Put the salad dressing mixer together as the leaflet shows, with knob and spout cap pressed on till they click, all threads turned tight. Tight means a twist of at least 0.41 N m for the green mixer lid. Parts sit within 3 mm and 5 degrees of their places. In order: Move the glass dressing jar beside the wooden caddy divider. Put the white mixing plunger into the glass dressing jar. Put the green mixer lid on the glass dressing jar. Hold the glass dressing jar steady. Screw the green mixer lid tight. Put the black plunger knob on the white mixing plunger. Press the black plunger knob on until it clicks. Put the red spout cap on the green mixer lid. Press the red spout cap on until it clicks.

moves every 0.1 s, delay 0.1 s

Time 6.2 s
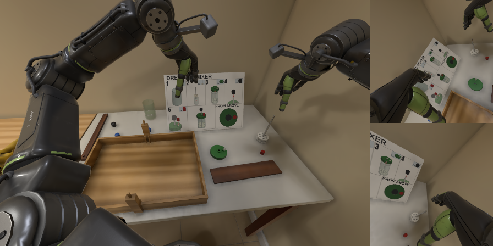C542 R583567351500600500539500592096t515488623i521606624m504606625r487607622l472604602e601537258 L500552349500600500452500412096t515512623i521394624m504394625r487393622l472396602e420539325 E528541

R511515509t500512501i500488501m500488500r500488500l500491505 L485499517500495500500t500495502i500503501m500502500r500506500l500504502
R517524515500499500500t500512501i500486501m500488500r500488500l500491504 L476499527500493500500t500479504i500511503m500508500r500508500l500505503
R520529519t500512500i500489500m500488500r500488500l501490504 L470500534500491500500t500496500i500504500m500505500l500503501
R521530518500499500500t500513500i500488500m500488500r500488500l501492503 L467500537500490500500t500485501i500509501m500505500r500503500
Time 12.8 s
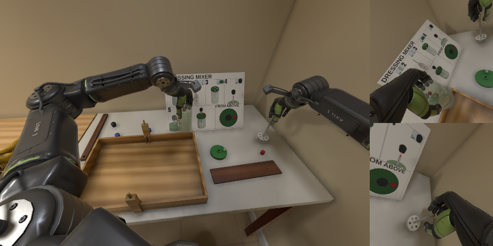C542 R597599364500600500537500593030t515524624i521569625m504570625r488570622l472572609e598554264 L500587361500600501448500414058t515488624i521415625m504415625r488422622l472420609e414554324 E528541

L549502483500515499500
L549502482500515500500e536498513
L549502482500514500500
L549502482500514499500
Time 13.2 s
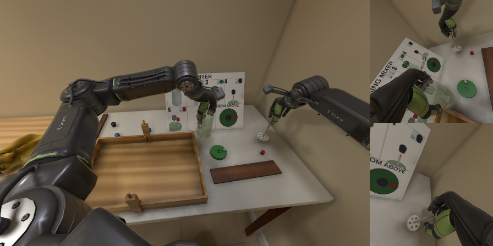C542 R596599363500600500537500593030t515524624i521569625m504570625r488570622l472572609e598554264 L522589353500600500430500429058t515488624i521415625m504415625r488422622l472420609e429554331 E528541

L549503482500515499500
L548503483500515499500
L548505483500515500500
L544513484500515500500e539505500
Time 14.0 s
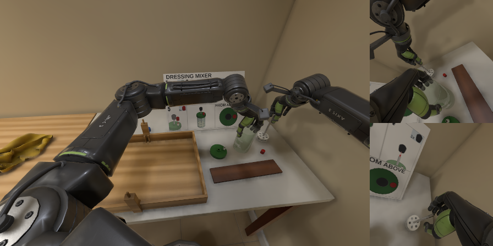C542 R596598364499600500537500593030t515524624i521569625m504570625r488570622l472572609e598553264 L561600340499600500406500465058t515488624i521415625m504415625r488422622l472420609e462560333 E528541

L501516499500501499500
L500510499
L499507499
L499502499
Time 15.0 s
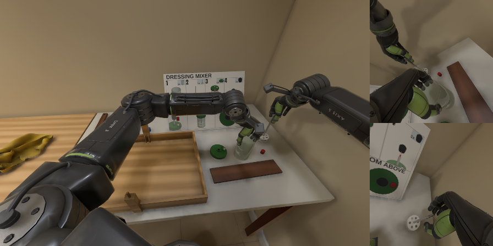C542 R596598363499600500537500593030t515524624i521569625m504570625r488570622l472572609e598553264 L562608340500600500406500467058t515488624i521415625m504415625r488422622l472420609e462564333 E528541

L499498499
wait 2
Rt500504500i500496500m500496500r500495500l500495500 L499500499t502470493i499519498m501511498
Lt501478497i499515499m501509499
Ri500496500m500496500r500495500l500495500 L499501499t501483498i499512499m501508499
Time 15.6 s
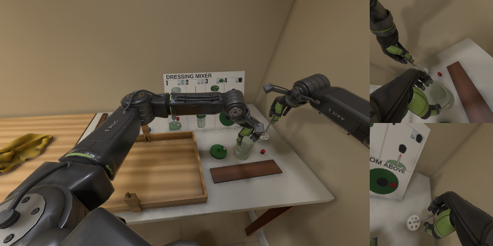C542 R596598363499600500537500593029t515525624i521569625m504569625r488569622l472571609e598553264 L562608340500600500406500467058t515488624i521415625m504415625r488422622l472420609e462564333 E528541

Rt500503500i500496500m500496500r500495500l500495500 Lt500486498i499510499m501507499
Rt500503500i500496500m500496500r500495500l500495500 Lt500489499i500508500m500506499
Ri500496500m500496500r500495500l500495500 Lt500490499i500507500m500505499
Rt500503500i500496500m500496500r500494500l500495500 Lt500491500
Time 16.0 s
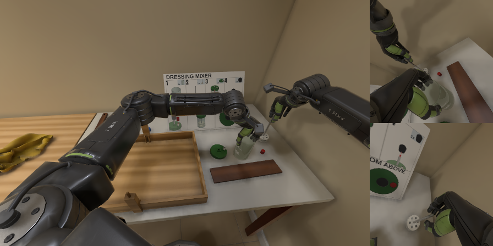C542 R596598364499600500537500593019t515529624i521563625m504564625r488562622l472564609e598553264 L562609340501600500406501467059t514489624i521415625m504416625r488422622l472420609e462564333 E528541

Rt500503500i500496500m500496500r500495500l500495500 Lt501492500i499506500
Rt500503500i500496500m500496500r500494500l500495500 L500500499i499505500
Rt500504500i500495500m500496500r500494500l500494500 Lt501492500
Rt500504500i500495500m500496500l501495500 Lt501493500m501504500
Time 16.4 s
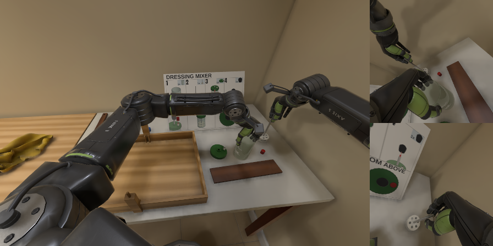C542 R596598364499600500537500593011t515533624i521558625m504559625r488556622l472558609e598553264 L562609340500600500406500467060t515490624i521415625m504416625r488422622l472420609e462564333 E528541

Rt500504500i500495500m500496500 Li500504500
Rt500504500i500495500m500496500
Rt500499500i500499500m500495500 L499498499
Rt500503499i500498499m500501500r500498500l500498500
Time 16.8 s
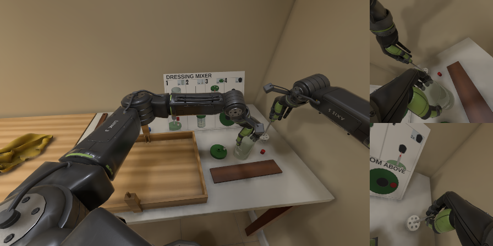C542 R596598364499600500537500593003t515536624i521554626m504554625r488551622l473553609e598553264 L562608340500600500406500467060t515490624i521415625m504416625r488422622l472420609e462564333 E528541

Rt500505499i500497499m500501500
Rt500506499i500496499m500501500r500497500l500497500 L500499499
Rt501505499 L499498499
Ri499495499l500498500
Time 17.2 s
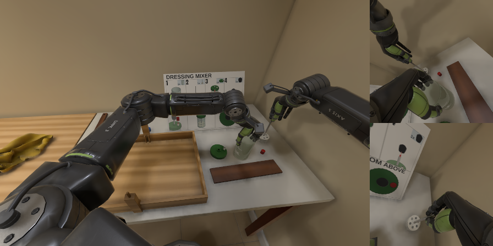C542 R596598364499600500537500593001t515537624i521554626m504554625r488549622l473551609e598553264 L562608340500600500406500467060t515491625i521415625m505416625r488422622l472420609e462564333 E528541

Rt501504499m500499500r500499500
hold
Rt501505498m500498499 L500499499t500495500i500503500m500502500
Ri500496498 Lt500499500i500501500m500501500
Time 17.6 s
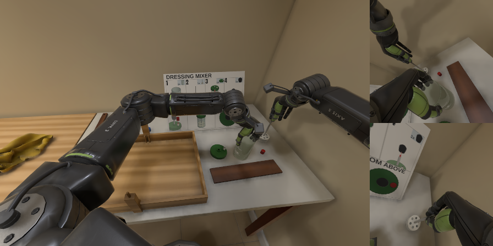C542 R596598364499600500537500593000t514538624i521552626m504553625r487547622l473549609e598553264 L562608340500600500406500467060t515491625i521415625m505416625r488422622l472420609e462564333 E528541

Ri500495498 Lt500501500i500499500m500499500r500499500l500499500
Rt501506499 Lt500503500i500496500m500496500r500496500l500496500
Lt500505500i500494500m500494500r500493500l500494500
Rt501505499i499496499m500499500 Lt500510500i500491500m500490500r500484500l500487498
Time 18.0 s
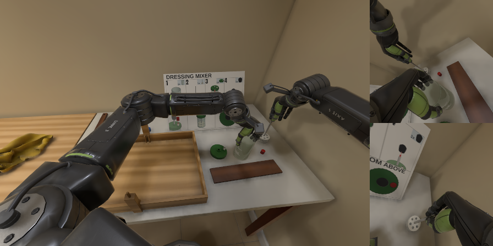C542 R596598363499600500537500593000t514538624i521552626m504552625r488547622l473549609e598553264 L562608340500600500406500467065t515493625i521413625m504414626r488420622l472418609e462564333 E528541

Lt500508500i500494500m500493500
Lt500504500
R499497499
R497490497500498500500 Ll500499500
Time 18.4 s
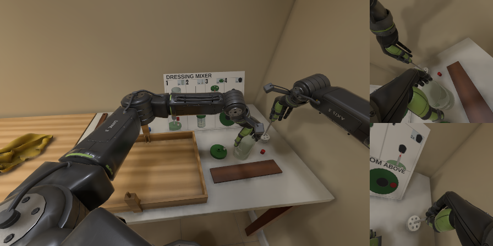C542 R596598364499600500537500593000t514538624i521552626m504553625r488547622l473549609e598553264 L562608340500600500406500467081t515501625i521406625m504406626r488406622l472406607e462564333 E528541

R494482495500496500500 L499498499l500499500
R491477492500494500500 L498488499l500499499
R487472490500491500500 L494476500500501500500
R483466487500488500500 L485466501501504500500
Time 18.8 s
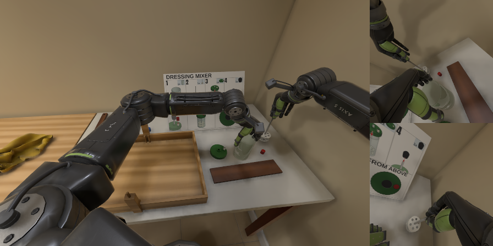C542 R593590361499600500530500596000t514538624i521552626m504553625r488547622l473549609e600549262 L561605340500600500406500467080t515501625i521406625m504406626r488405622l472406607e461562333 E528541

R478461485500486500500 L476460503501507500500
R475458483500484500500 L468459504500510500500
R474457482500484501500 L463461505500512501500
R474462481500486501500 L459464507500512501500
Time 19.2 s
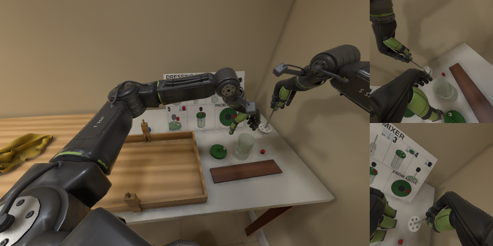C542 R584573355500600500507500600000t514538624i521552626m504553625r488547622l473549609e602542258 L550589342500600501402500479080t515501625i521406625m504406626r488405622l473408608e450556334 E528541

R473472481500488500500 L459473507500512500500e467491497
R472487481500489500500 L463493505500511500500e468501496
R473499481500490500500 L470511504500510501500
R477504483499491500500 L484518502500508501500
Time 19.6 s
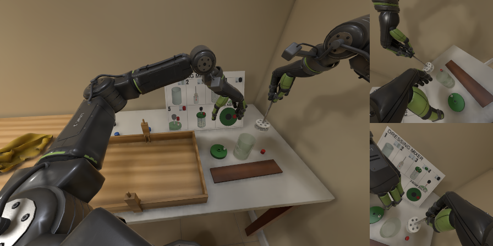C542 R573563348500600501491499600000t514538624i521552626m504553625r488547622l473549609e604539256 L535580345501600501400501494080t515501625i521406625m504406626r488405622l473408608e440554333 E528541

R480503486499492501500 L496515500500505500500
R485502488500494501500 L500509498
R490500491500496500500
hold
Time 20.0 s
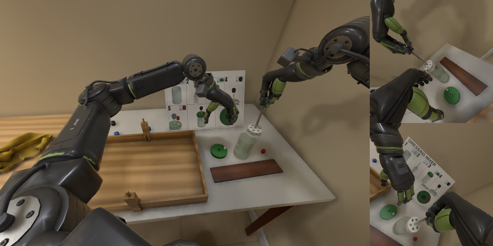C542 R564565342499600500479500598000t514538624i521552626m504553625r488547622l473549609e605540254 L531586345500600501400500502080t515501625i521406625m504406626r488405622l473408608e436557332 E528541

R499499498 L500499499
hold
hold
hold
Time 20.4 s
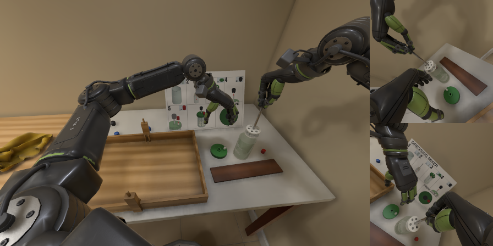C542 R563565341500600500478500597000t514538624i521552626m504553625r488547622l473549609e606540255 L531586345500600501400500502080t515501625i521406625m504406626r488405622l473408608e436557333 E528541

hold
L501498498
hold
hold
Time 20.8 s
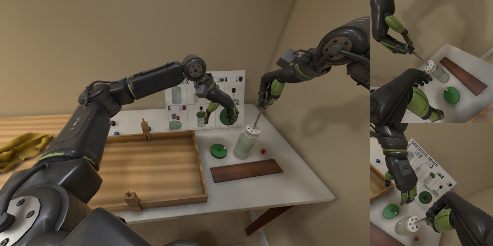C542 R563565341500600500478500597000t514538624i521552626m504553625r488547622l473549609e606540255 L531586345500600501400500502080t515501625i521406625m504406626r488405622l473408608e436557333 E528541

R499499498e502497499 Le500496500
R498501497501500501500
R497503497
R496505496500500501500
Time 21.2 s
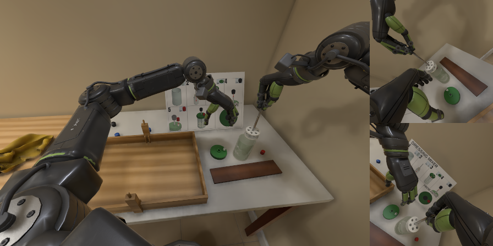C542 R563567341499600501478499598000t514538624i521552626m504553625r488547622l473549609e606541254 L531588345500600501400500502080t515501625i521406625m504406626r488405622l473408608e436558332 E528541

R495502496501500501500
R496502495501500501500
R497502496
R498501498500500501500
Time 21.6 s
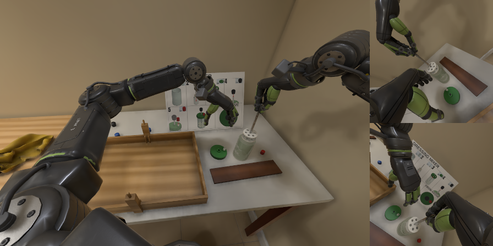C542 R561569340498600501478498598000t514538624i521552626m504553625r488547622l473549609e607542253 L531588345500600501400500502080t515501625i521406625m504406626r488405622l473408608e436558332 E528541

hold
hold
hold
R502503498501500500500
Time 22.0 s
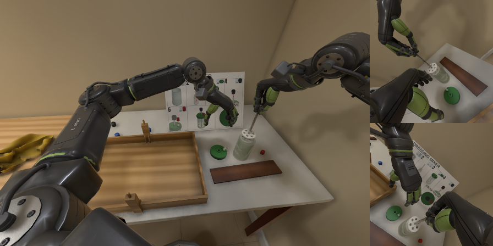C542 R560570339497600501478498598000t514538624i521552626m504553625r488547622l473549609e607543253 L531588345500600501400500502080t515501625i521406625m504406626r488405622l473408608e436558332 E528541

R503507497
R502509497501500501500
R500510498
R500510499
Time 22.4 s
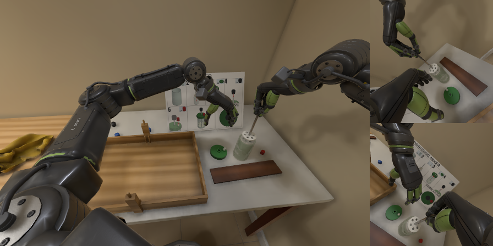C542 R561573339496600502478497597000t514538624i521552626m504553625r488547622l473549609e609545252 L531588345500600501400500502080t515501625i521406625m504406626r488405622l473408608e436558333 E528541

R500510499
R500514499
R500518499
R500524499
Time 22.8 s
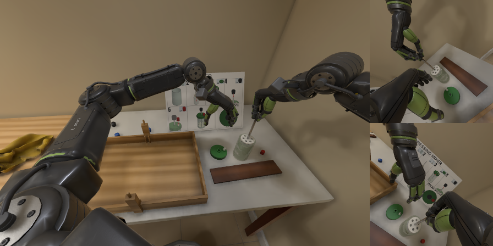C542 R561578339496600502478497597000t514538624i521552626m504553625r488547622l473549609e610548252 L531588345500600501400500502080t515501625i521406625m504406626r488405622l473408608e436558332 E528541

R501528498
R500529498
R500526498
R500520499
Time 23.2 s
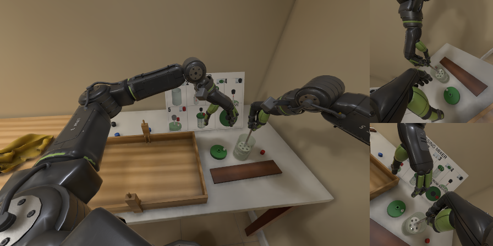C542 R561590339496600502478497597000t514538624i521552626m504553625r488547622l473549609e611554251 L531588345500600501400500502080t515501625i521406625m504406626r488405622l473408608e436558333 E528541

R500513499
hold
R500500499
hold
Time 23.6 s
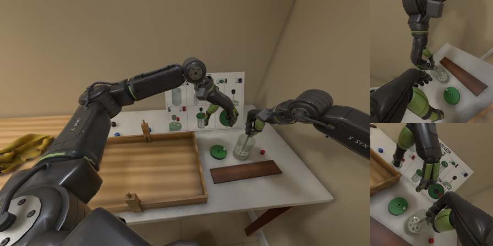C542 R561597339496600502478497598000t514538624i521552626m504553625r488547622l473549609e611557251 L531588345500600501400500502080t515501625i521406625m504406626r488405622l473408608e436558332 E528541

hold
Rt501504499i500497499m500499500 L501504498500497500500t500507500i500493500m500493500r500493500l499491496
R500498498t500491502i501510502m500512503r498513503l496511503 L502510497500493500500t500508500i500492500m500492500r500492500
Rt500468503i502535503m499531504r497535505l495533502 L503516497500489500500l499491496
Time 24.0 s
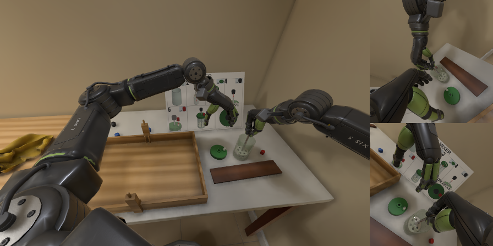C542 R561597339496600502478497598000t514538624i521552626m504553626r488547622l473549609e611557251 L531589345500600501400500500083t515502625i521404626m504404626r488404622l473407608e436559332 E528541

R501496498t501454500i500550499m499550500r497552501l499549495 L504520497500487500500
R504491497t501459497i499540497m500540498r501545497 L504524497500485500500
R507487496500501501500i499524495m501523496r503527495 L505525497500483500500
R507491496501503507500t500490497i499509497m501509497r503512496l503510495 L505525497500483500500
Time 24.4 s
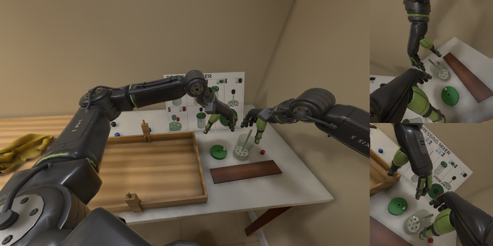C542 R562595339496600503478497598084t515498626i522597627m503597628r485595625l469594608e612556250 L533598344500600501402500481095t515508624i521398625m504398626r488397622l472398604e435561332 E528541

R506498497502505513500l502506497 L505525496501484500500
R507503497502507516500 L506526496500484500500
R507505497502508517500l500502499 L506525496500484500500e510509501
R506505497502508518500 L505522497500485500500e509507501
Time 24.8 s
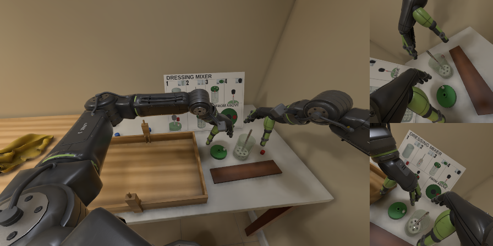C542 R564593338480598506486492599096t515488623i521603625m504606625r487607621l472603603e615560245 L535610343500600501410500457096t515508624i521398625m504398626r488397622l472398604e437566332 E528541

R506506496502507518500 L503518497500487500500
R507506496502507517500 L502513498500491500500
R507507496502507517500 L501508499500494500500
R506508496502507518500 L500504499
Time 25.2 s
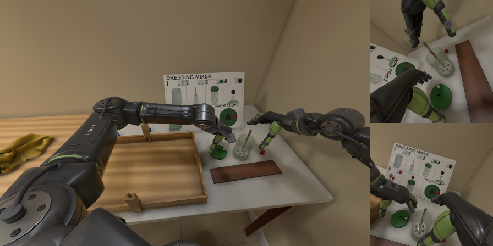C542 R566596337456589512500487599096t515488623i521603625m504606625r487607621l472604602e619568238 L537618343500600500419500441096t515508624i521398625m504398626r488397622l472398604e440569333 E528541

R507509496502508517500
R507510496502508517500
R507510495502507517500
R507511495502507517500
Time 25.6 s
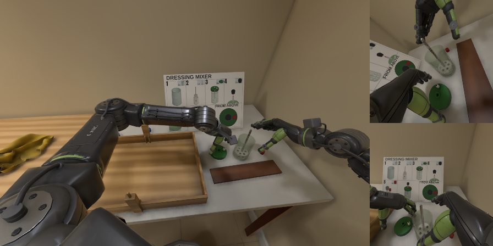C542 R569600336436574521516486598096t515488623i521603625m504606625r487607621l472605602e621576230 L537620343500600500421500439096t515508624i521398625m504398626r488397622l472398604e441570333 E528541

R507511496502507518500
R506511496502507517500
R506512495502508517500
R506512495502508517500
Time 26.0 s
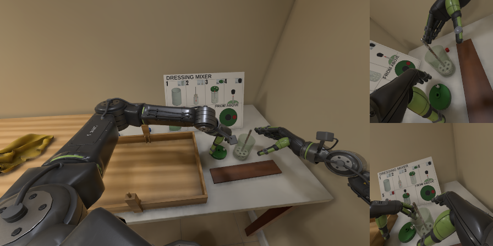C542 R572605335420551532531490594096t515488623i521603625m504606625r487607621l472605602e620586221 L537620343500600500421500439096t515508624i521398625m504398626r488397622l472398604e441570333 E528541

R505511496502507517500
R505510497501506516500
R504509497501506514500
R502507497501505511500
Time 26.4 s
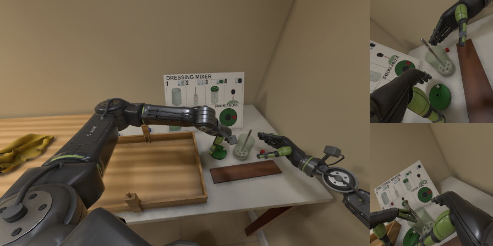C542 R575608334414532541542496591096t515488623i521603625m504606625r487607621l472605602e618594217 L537620343500600500421500439096t515508624i521398625m504398626r488397622l472398604e441570333 E528541

R501504497501503507500
hold
hold
hold
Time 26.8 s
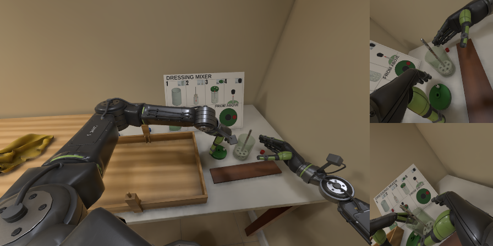C542 R576611333414522546547500588096t515488623i521603625m504606625r487607621l472605602e615600214 L537620343500600500421500439096t515508624i521398625m504398626r488397622l472398604e441570333 E528541

hold
hold
R498499500 L499499500
hold
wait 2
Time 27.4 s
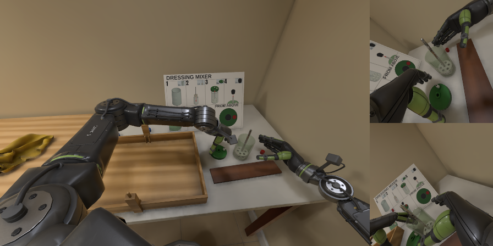C542 R575611333414522545547500589096t515488623i521604625m504606625r487607621l472605602e615600215 L537620343500600500421500439096t515508624i521398625m504398626r488397622l472398604e441570333 E528541

hold
L499499499
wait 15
R492500504 L499506499
R484502508501501501500 L499514499501499500500
R480505510 L499519500
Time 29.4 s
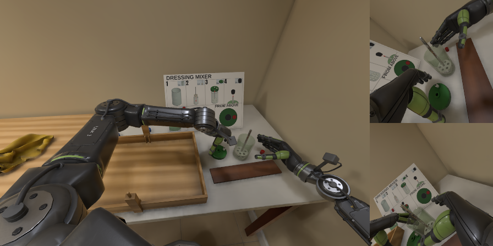C542 R572611335414521546547500588096t515488623i521604625m504606625r487607621l472605602e614600217 L537623343499600501421500438096t515508624i521398625m504398626r488397622l472398604e441572333 E528541

R479506511 L499520500
R479505511 L499515499
R479507510 L499510499
R480510509 L500505499
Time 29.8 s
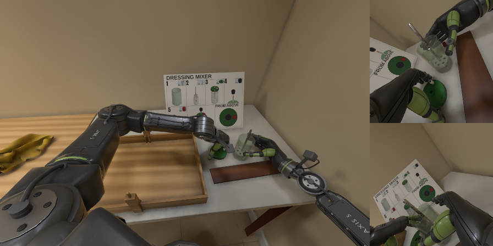C542 R564614340414520546547500588096t515488623i521604625m504606625r487607621l472605602e613600222 L537629343499600501421500438096t515508624i521398625m504398626r488397622l472398604e441575332 E528541

R483513508 L500501499
R486512506
R489509504
R495504502
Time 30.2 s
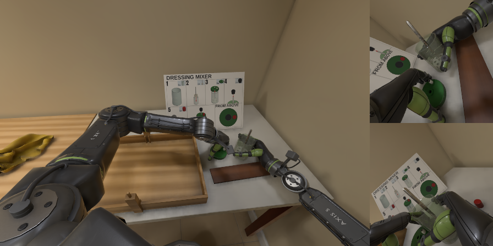C542 R557619343414520546547500588096t515488623i521604625m504606625r487607621l472605602e611601228 L537630343500600501421500438096t515508624i521398625m504398625r488397622l472398604e441576332 E528541

R498501500
hold
Lm499500500
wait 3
R500498499
Lm500500499
R500499499
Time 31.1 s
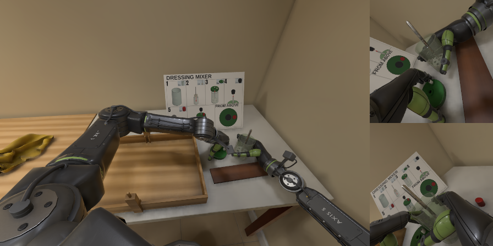C542 R557620344414521546547500588096t515488623i521604625m504606625r487607621l472605602e610602229 L537630343500600501421500438096t515508624i521398625m503398625r488397622l472398604e441576332 E528541

hold
Lm501500500
hold
Lm500500501
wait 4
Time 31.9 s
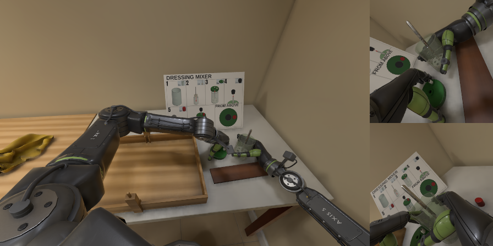C542 R557620344414521546547500588096t515488623i521604625m504606625r487607621l472605602e609602229 L537630343499600501421500438096t515508624i521398625m504398625r488397622l472398604e441576332 E528541

hold
hold
hold
hold
hold
hold
hold
Lm501500500
hold
hold
hold
hold
Lm500500499
hold
Lm499500500
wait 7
Rt500502500i500499500m500498500r500498500l500499500 Lt500499500i500501500m500501500r500501500l500501500
Rt500510501i500495500m500494500r500494500l500497502 Lt500494500i500504500m500505500r500505500l501504502
Li500505500l500502501
Rt500509501m500494500r500494500 Lt500494500i500504500m500505500r500505500l500499500
Rt500508500m500494500r500494500l500498501 Lt500495500i500504500m500505500r500505500l500501501
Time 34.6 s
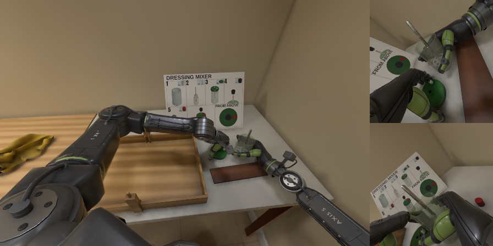C542 R557620344414521546547500588088t515496624i520597627m504602625r488602621l472602603e609602229 L537630343499600501421500438087t515504624i521402626m504401625r488401622l472401605e441576332 E528541

Rt500507500m500494500r500494500l500497502 Lt500494500i500504500m500505500r500505500
Rt500507500i501509497m500494500r500494500 Lt500494500i500504500m500505500r500505500l500503502
Rt500507500m500494500r500494500 Lt500494500i500504500m500505500r500505500l500502501
Rt500502501m500495501r500494500l501496502 Lt500494500i500504500m500505500r500505500l500503501
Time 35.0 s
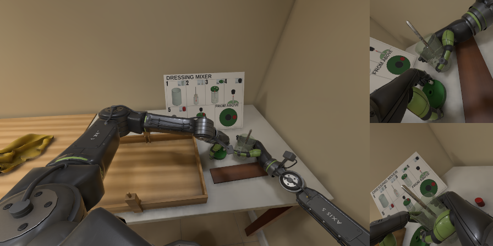C542 R557620344414521546547500588076t515505624i521597627m504594625r488594621l472598606e609602229 L537630343499600501421500438074t515496624i521407626m504407625r488408622l472402606e441576332 E528541

Rm500495500r500494500l500495502 Lt500499500i499500500m500505500r500505500l500505502
Rt500499500m500495500r500494500 Lt500492500i500503500m500502500l500507503
Rt500499500i500504499m500495500r500494500l500497501 Lt501478499i500510501m500505500
Rt500498500m500495500r500495500l500492502 Lt501465495i500517500m500508499
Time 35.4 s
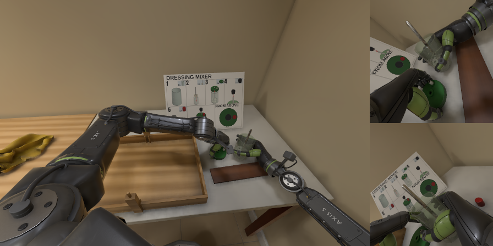C542 R557620344414521546547500588073t515506625i521600626m504588625r488588621l472593608e609602229 L537630343500600501421500438072t515496624i521408626m504409625r488413622l472409609e441576332 E528541

Rm500495500r500495500l500491501 Lt502464494i499519500m500510499
Rm500495500r500495500 Lt502465494i499521499m501513499r500501500l500502500
Rt500499500m500495500r500495500l500495500 Li499522499m501514499r500502500
Rm500495500r500495500l500495500
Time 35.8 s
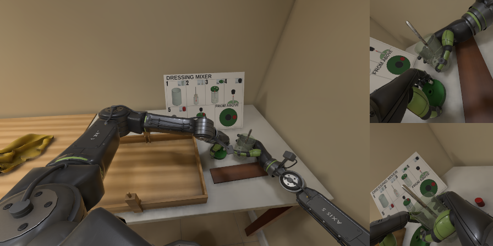C542 R557620344414521546547500588074t515504625i521603625m504582625r488581621l472584609e609602229 L537630343500600501421500438068t515491624i522408626m503408625r488413622l472412610e441576332 E528541

Rt500499500m500495500r500495500l500494500
Rm500495500r500495500l500495500
Rm500495500r500495500l500501500
Rt500499500m500495500r500496500
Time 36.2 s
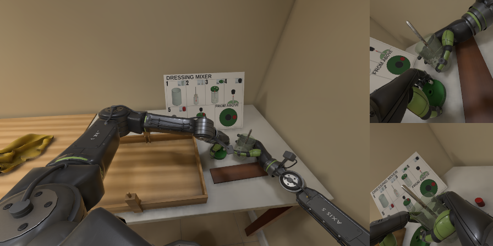C542 R557620344414521546547500588072t515503625i521603625m504576625r488575621l472579609e609602229 L537630343500600501421500438068t515492625i522409626m503409625r488414622l472413609e441576332 E528541

Rm500495500r500496500
Rm500495500r500501500
Rm500495500r500501500
Rm500495500
